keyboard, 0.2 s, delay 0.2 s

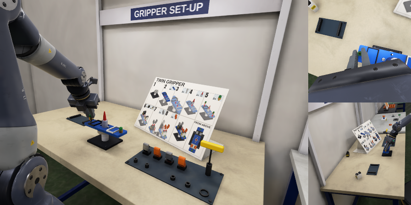R -277 266 730, 3 84 54, 100 0 -6, 13. Base. Camera 373, 1 26 97, 100 -5 0

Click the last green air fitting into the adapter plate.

> f4 x13
